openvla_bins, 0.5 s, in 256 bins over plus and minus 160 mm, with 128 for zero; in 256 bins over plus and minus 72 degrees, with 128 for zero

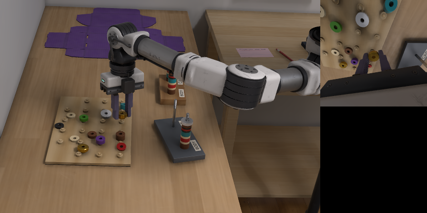R -107 19 1486, -4 91 41, 86 -18 48, 28. Base. Camera 866, 6 -85 -52

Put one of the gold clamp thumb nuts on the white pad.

154 96 97 133 101 112 42 128 128 128
